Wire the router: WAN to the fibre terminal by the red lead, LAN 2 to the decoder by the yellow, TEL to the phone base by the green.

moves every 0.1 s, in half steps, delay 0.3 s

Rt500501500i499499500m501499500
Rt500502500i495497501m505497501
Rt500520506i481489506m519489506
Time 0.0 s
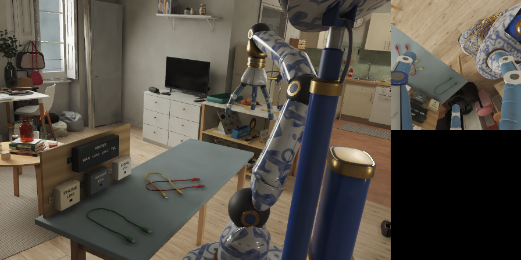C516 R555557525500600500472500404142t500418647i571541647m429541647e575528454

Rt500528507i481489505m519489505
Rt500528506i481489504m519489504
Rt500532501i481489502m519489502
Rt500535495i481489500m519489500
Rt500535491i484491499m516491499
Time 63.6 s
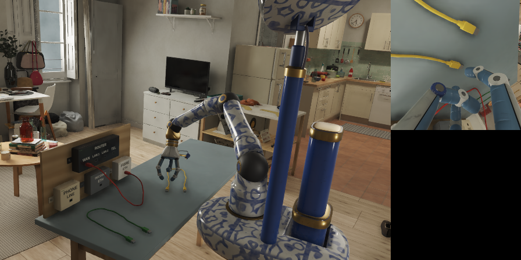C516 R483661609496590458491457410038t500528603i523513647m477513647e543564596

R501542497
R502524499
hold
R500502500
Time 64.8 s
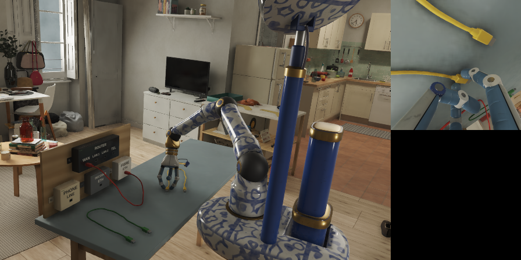C516 R483672608497591458494458409028t500528602i516509648m484510648e541570598

Ri491495497m512495496
Ri488495496m514495494
Ri486496494m516495492
Ri484497492m516496492
Ri484498492m516498492
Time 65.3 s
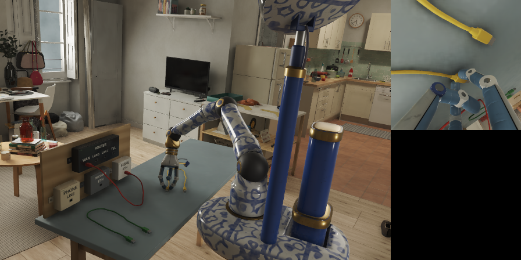C516 R483671608497591458494458409022t500528602i513506648m487506648e541570598

hold
R500498500
R500478500
R500454500
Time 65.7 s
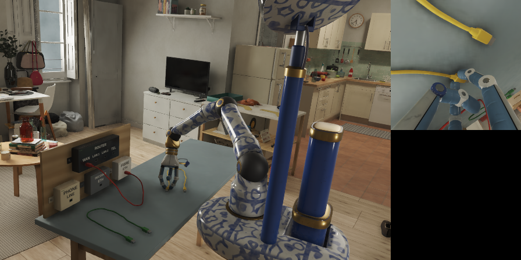C516 R483671608497591458494458409021t500528602i512505648m488505648e541570598

R500436500
R500434500
R500456500
hold
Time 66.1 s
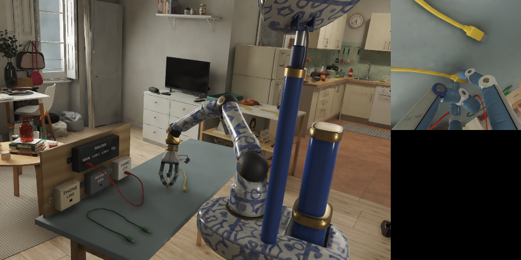C516 R483665608497591458494458409021t500528603i512505648m488505648e542567597

R500498500498500501500
R500500500
R497498503
R482488515500502500500
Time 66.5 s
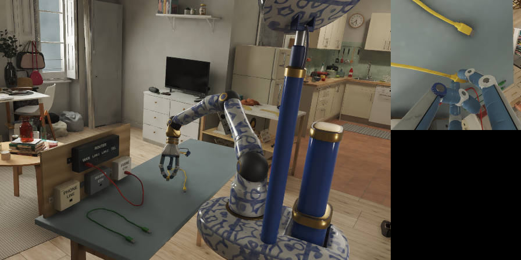C516 R483658608497591458494458409021t500528602i512505648m488505648e543562594

R467474530500506500500
R447460546500508500500
R434450551500512500500
R425438529500526500500
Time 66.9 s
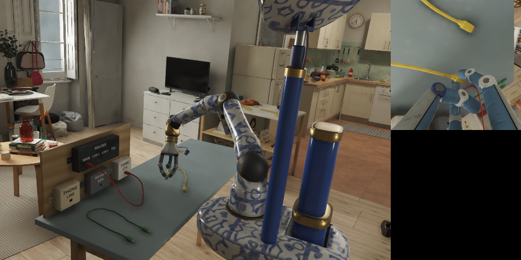C516 R482657610497591458493458410021t500528602i512505648m488505648e542563595

R426428498500540500500
R436426462500550500500
R448432432500558500500
R460438413501560502500
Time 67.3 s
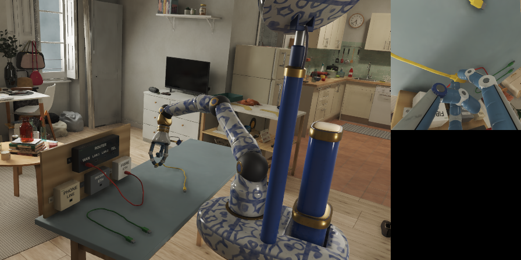C516 R467644618491591459480458412021t500528602i512505648m488505648e534568595

R468444405499562503500
R469456407498564501500
R468468412498564501500
R467486420500564500500
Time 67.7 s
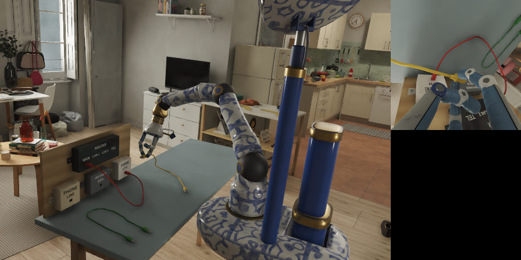C516 R457632606477591465450458424021t500528602i512505648m488505648e536554585

R467502431500564500500
R464520445500566500500
R465536458500566500500
R463554471500564500500
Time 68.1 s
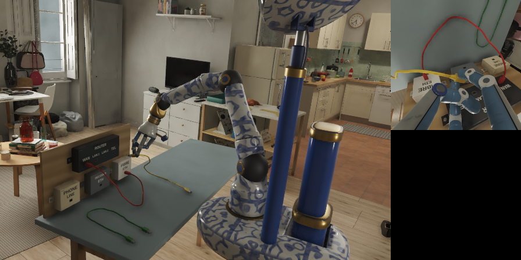C516 R449626588463591479421458455021t500528603i512505648m488505648e539538568

R462566480500564500500
R462570485502562499500
R465566486502560499500
R472554489502548499500
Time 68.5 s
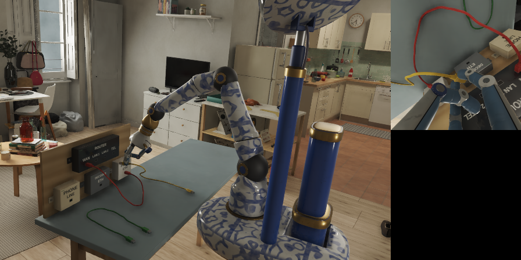C516 R441633580458591498410458497021t500528602i512505647m488505648e532535556

R479540495502536499500
R489522498502520499500
hold
hold
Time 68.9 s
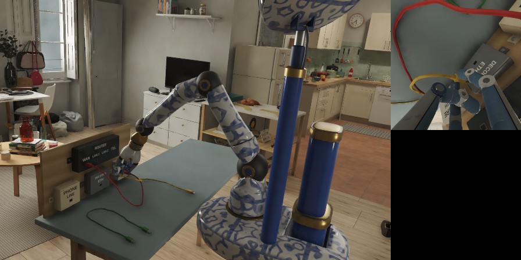C516 R433647577461591516417458536021t500528603i512505647m488505648e518539546

hold
hold
hold
hold
R489518494498502501500
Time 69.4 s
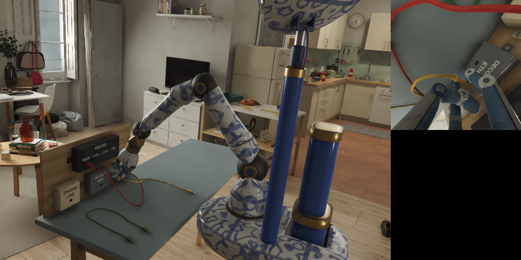C516 R433649577462591518419458541021t500528602i512505647m488506648e514541542

R476536488496504501500
R466548485494506502500
R463546487494504502500
R464534495496502501500
R467516504
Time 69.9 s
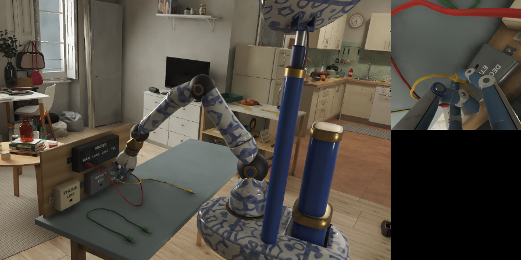C516 R430653576462591518420458543021t500528602i512505647m488506648e511543543

R481504505
hold
hold
hold
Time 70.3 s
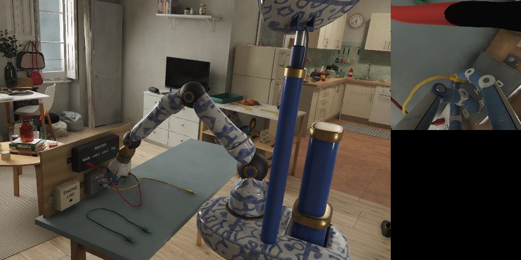C516 R422660575462591516421459546021t500528602i512505647m488506648e503550544

R500500500
hold
hold
hold
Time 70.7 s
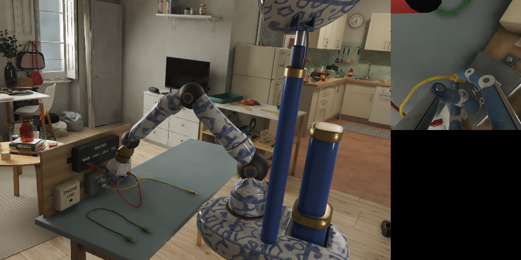C516 R422660575462591516421459545021t500528602i512504647m488506648e503551544

hold
hold
hold
hold
hold
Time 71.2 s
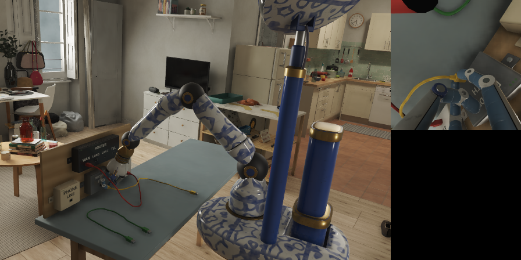C516 R422660575462591516421459545021t500528602i512504647m488506648e503551544

hold
hold
hold
hold
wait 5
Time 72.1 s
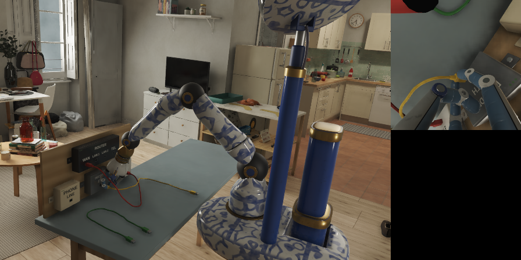C516 R422660575462591516421459545021t500528602i512504647m488506648e503551544

hold
hold
hold
hold
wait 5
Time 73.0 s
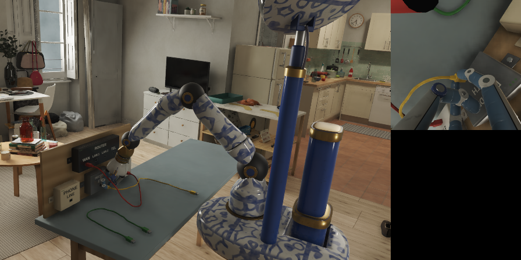C516 R422660575462591516421459545021t500528603i512504647m488506648e503551544

hold
hold
hold
hold
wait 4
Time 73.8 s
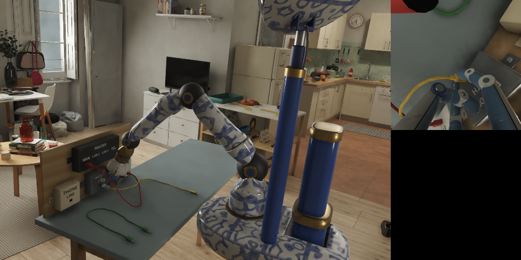C516 R422660575462591516421459545021t500528602i512504647m488506648e503551544

hold
hold
hold
hold
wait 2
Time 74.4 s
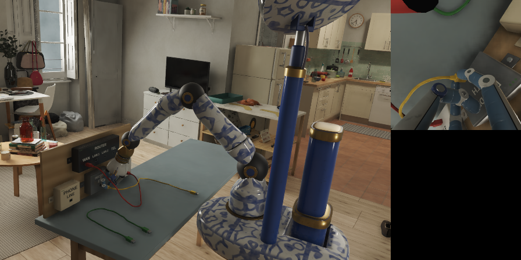C516 R422660575462591516421459545021t500528602i512504647m488506648e503551544

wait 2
R501498502499502503500
R500496504500502504500
R497496503500500504500
R494498502
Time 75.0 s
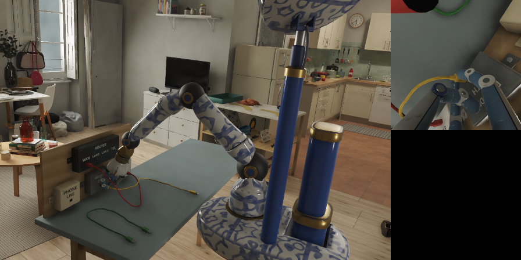C516 R422660575461591516421459546021t500528603i512504647m488506648e503551544

R491500504
R491500505
hold
R496498501
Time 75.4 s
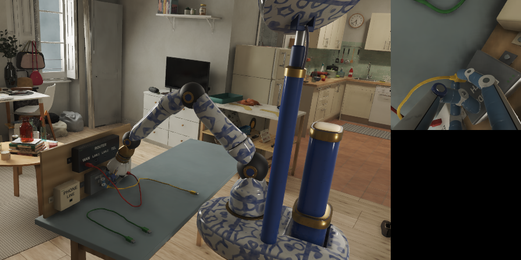C516 R421660576459590516422457546021t500528602i512504647m488506648e504550545

hold
R498500501
hold
hold
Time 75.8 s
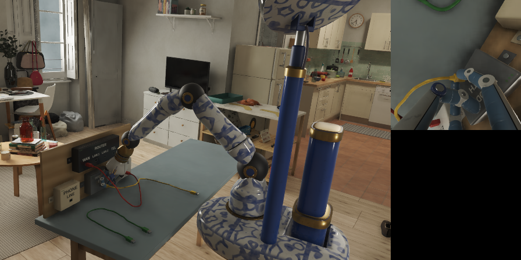C516 R420660577459590516422457546020t500528602i512503647m488505648e503551545

R495504498
R490506497501500502500
R487504501
R488502502
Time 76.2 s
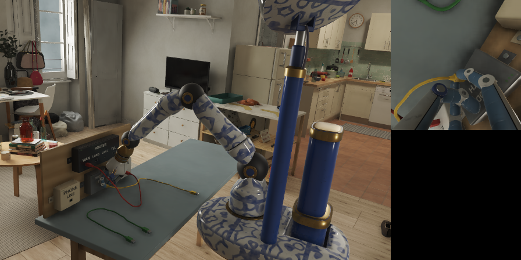C516 R420660577459590516422457546020t500528602i512503647m488505648e503551545

hold
hold
hold
hold
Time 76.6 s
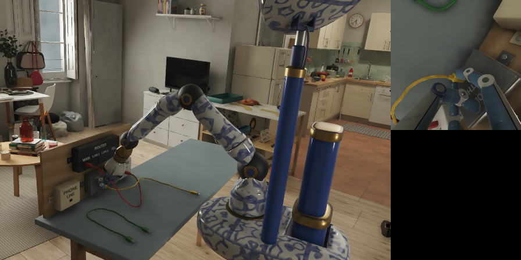C516 R418660577459590516423456546019t500528602i512502646m487503647e502552545

Ri508505500m491505500
Rt500500498i508505499m492505499
hold
Ri510505500m492505499
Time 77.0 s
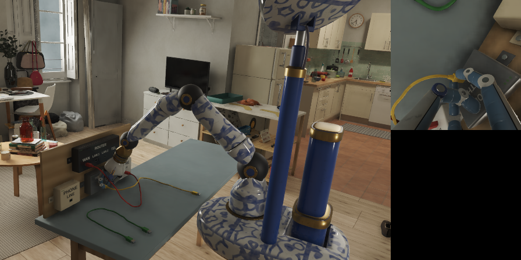C516 R418660577459590516423456546019t500528603i512501646m487503647e502552545

Ri504504501m497503501
R500500500i501504501m500503501
Rt500500501i498503501
Rm503501500
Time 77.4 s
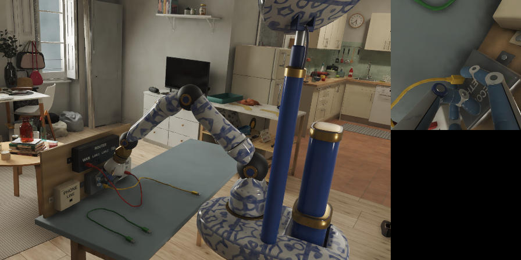C516 R418660577459590516423456546034t500528601i521507645m478508645e502553545

Rt500500502
Ri499500500
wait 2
R510502498505498502500
R519504495510494505500
R525506493512494504500
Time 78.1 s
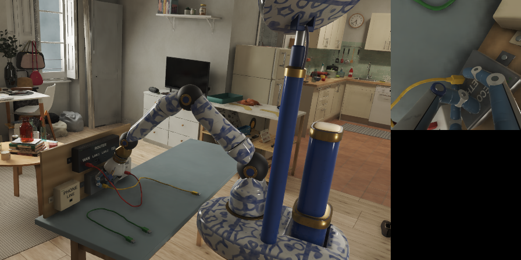C516 R418661577459590516423456546033t500528603i520511646m480511646e502553545

R524504495512494504500
R514502497
hold
hold
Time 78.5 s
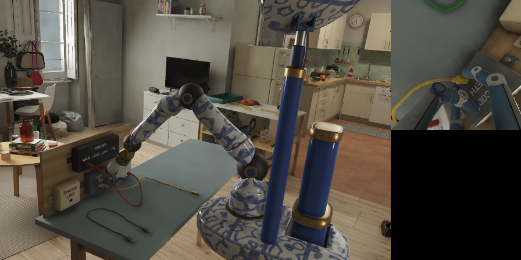C516 R420661576456588519423453542033t500528603i520511646m480511646e502551542

hold
Ri491496501m508496501
Ri492496501
Ri492496501m508496501
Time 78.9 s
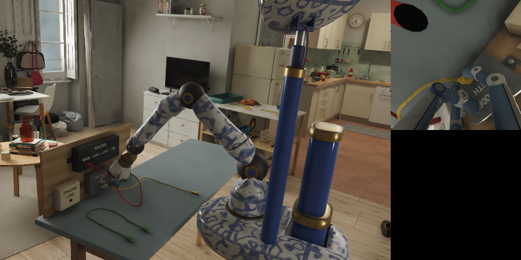C516 R423662575455587522422450538033t500528603i520511646m480511646e503550540

Ri492495499m508495499
hold
Ri495497499m507496498
Ri492497498m510495497
